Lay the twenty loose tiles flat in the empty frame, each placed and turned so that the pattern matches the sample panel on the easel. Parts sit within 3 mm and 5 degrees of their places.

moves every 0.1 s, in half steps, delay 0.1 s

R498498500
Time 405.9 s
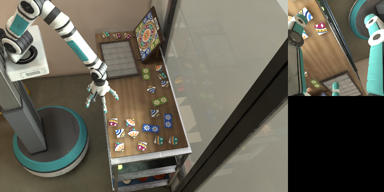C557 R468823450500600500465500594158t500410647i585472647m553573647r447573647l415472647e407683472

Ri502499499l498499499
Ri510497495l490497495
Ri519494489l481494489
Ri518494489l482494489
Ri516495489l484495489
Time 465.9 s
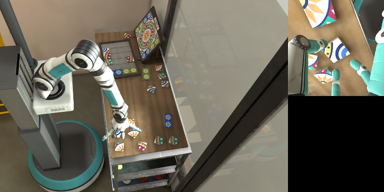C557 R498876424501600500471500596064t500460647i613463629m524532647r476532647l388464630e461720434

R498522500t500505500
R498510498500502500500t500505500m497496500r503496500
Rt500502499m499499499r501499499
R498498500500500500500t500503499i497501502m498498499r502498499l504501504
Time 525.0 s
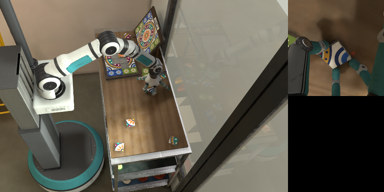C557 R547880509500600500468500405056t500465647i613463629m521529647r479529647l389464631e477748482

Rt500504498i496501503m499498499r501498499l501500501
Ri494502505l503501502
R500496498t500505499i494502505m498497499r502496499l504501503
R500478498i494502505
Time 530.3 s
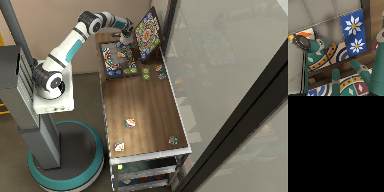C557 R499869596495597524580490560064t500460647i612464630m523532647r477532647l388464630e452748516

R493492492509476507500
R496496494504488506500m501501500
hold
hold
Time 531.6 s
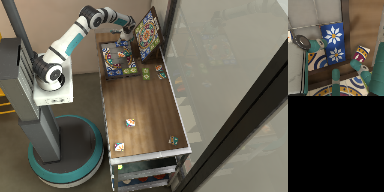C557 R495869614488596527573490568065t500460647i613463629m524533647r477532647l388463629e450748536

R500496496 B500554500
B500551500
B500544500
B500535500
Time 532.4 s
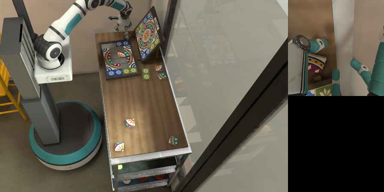C557 R489869645488596527573490568065t500460647i613463629m524533647r477532647l388463630e444747564

hold
hold
hold
hold
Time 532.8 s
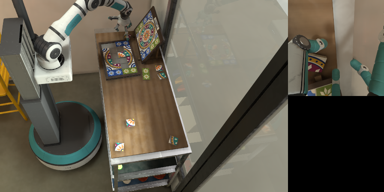C557 R489868644488596527573490568065t500460647i613463629m524533647r477532647l388463629e444748564

hold
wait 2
R500500496
R500502496
R500502496
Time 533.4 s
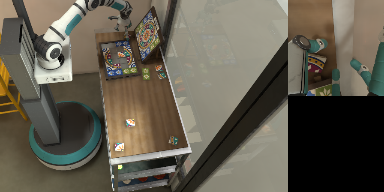C557 R489869644488596527573490568065t500460647i613463629m524533647r477532647l388463629e445748564

hold
hold
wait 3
R500496496
hold
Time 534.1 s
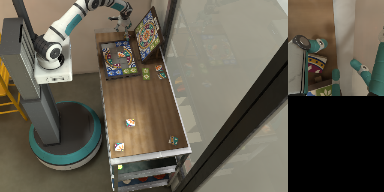C557 R490869644488596527573490568065t500460647i613463629m524533647r477532647l388463629e445748564

hold
hold
R498500506500492500500
R499502514500484500500
R500504526500474500500
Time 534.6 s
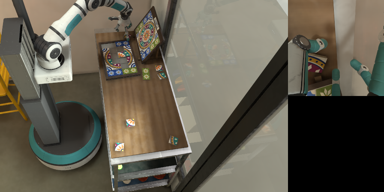C557 R490869645487596526570490570065t500460647i613463629m524533647r477532647l388463629e445750565

R502506534500468500500
R502508530500472500500
R501510520502482500500
R501512508502490500500
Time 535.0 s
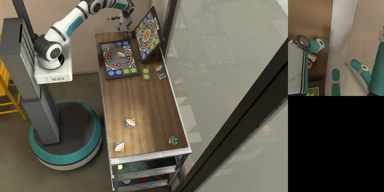C557 R490871652482596523555490583065t500460647i613463629m524533647r477532647l388463629e446761568

R498518500
R498516498
R498510498
R492502503
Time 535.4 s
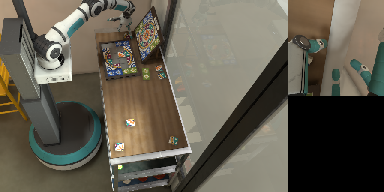C557 R490875652481595523553490585065t500460647i613463629m524533647r477532647l388463629e447764569

R482500505
R475498510
R469496514l499500499
R465496517
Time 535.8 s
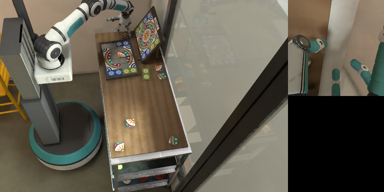C557 R486876654481595523553490584065t500460647i613463629m524533647r477532647l387463629e445763570

R463498515l500501500
R465498515l499500499
R469496512
R478498508l497498496
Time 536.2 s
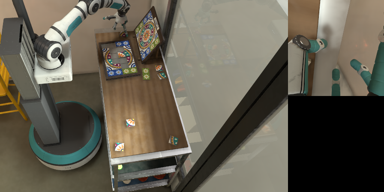C557 R480876658481595523553490584065t500460647i613463629m524533647r477532647l388464630e442762572

R486496505
R494486500l499499498
R500474496500500498500l498499498
R509466485496494494500l497499497
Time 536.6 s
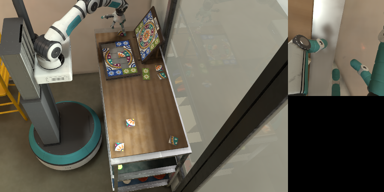C557 R477874659481596523553490584065t500460647i613463629m524533647r477532647l389464631e440759572

R516466473491488491500
R527478452483480485500l498500498
R536490439478472480500
R536506439478472478500
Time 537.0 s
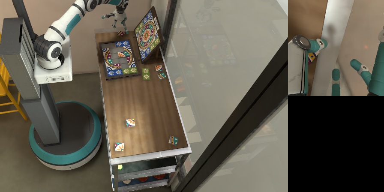C557 R482869652488598513542493590065t500460647i613463629m524533647r477532647l388464630e440755570

R528516448482476479500
R517520465487484487500l497499497
R509516479493492492500
R501510490498496496500
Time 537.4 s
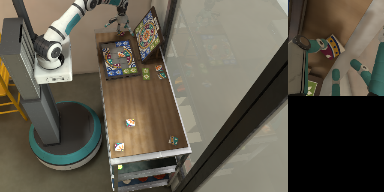C557 R488873642498600501528500596065t500460647i613463629m524533647r477532647l389464631e440755570

hold
Rl498499498
hold
R500500498
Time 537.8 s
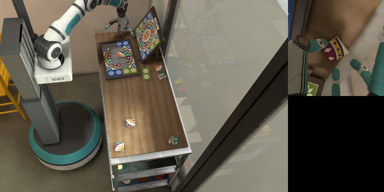C557 R488874642500600500526500596065t500460647i613463629m524533647r477532647l388464630e440755570

R500516498l500500499
R500532496500498500500t500503500m499498500r501499500
R498532496t500506500m497496500r503496500
R498520498m497496500
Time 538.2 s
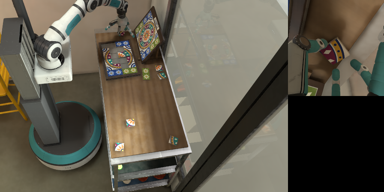C557 R488879642499600500526500597063t500461647i613463629m523532647r477531647l390464632e441759571

R498508498t500505500m497496500r503496500l497499497
Rt500502499m499499499r501499499
Rt500504498i496501504m499498499r501498499l499499499
Ri494502505l501500501
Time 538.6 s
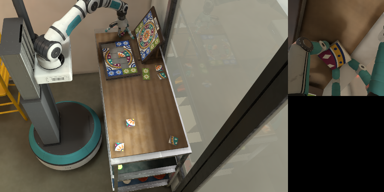C557 R488880642500600500526500597055t500465647i613463629m521529646r479529647l391465633e441760572

R500494498t500505499i494502505m498497499r502496499l502501502
R500478498i496501504
R498458494500502498500i494502504l502501502
R497448482502510498500
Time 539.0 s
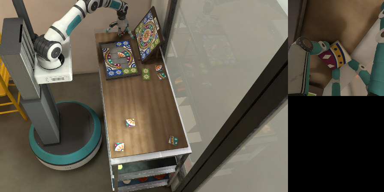C557 R489878642500600500526500597054t500466647i606465635m521529646r480529646l393465634e440757571

R497446464504522500500
R499456438506540500500i497501502
R500466414508554497500
R498480396508566493500
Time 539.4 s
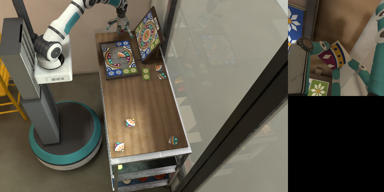C557 R488869635501600503541497591054t500466647i601467638m521529646r480529646l394466635e440745566

R498490390508572493500
R496502388507572491500
R496510392505570492500
R495516408503560492500
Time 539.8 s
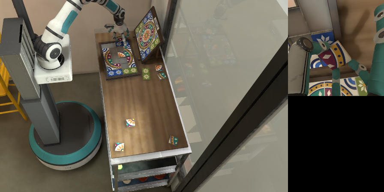C557 R489867612509599507580489559054t500466647i599468639m521529646r480528646l394466635e438730555

R499518428503548492500
R499516454502530496500
R498512476500516498500
R499506490
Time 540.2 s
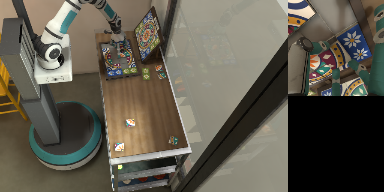C557 R489872596516599505595483526054t500466647i599468639m521529646r480528646l394466635e439726550

R498500496
hold
hold
R498506498
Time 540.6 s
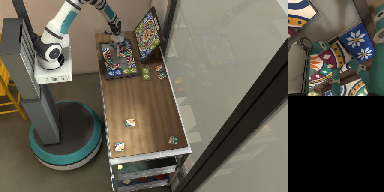C557 R489872596516599505595483525054t500466647i599468639m521529646r480528646l394466635e439726550

R498516498t500503499m499497500
R498518498t500501500m500499500r500499500
R498512498t500499500m500501500r500501500
Rm500501500r499501500
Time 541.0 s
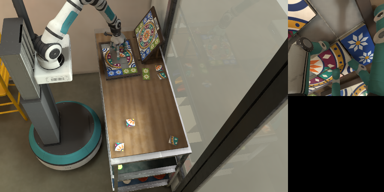C557 R489876596516599505595483525056t500465647i599468639m521529647r479529647l394466635e440729552

Rt500499500m501501500
R498498498t500499500m501501500r499501500
Rt500497500m502502500r498502500
Rt500496500m502503500r498503500
